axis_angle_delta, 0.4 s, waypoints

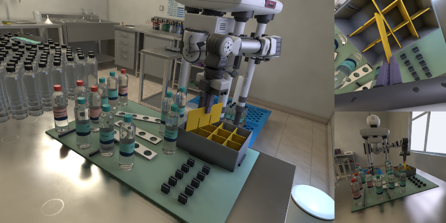R 558 327 197, 0 1 -100, 15 99 1, 2. Base. Camera 1187 700 513, -67 -60 -43, -70 71 11

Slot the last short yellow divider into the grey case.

position: -5.8 -4.2 -1.4; rotation: -0.01 0.00 1.00 19.4; gripper: 0.0
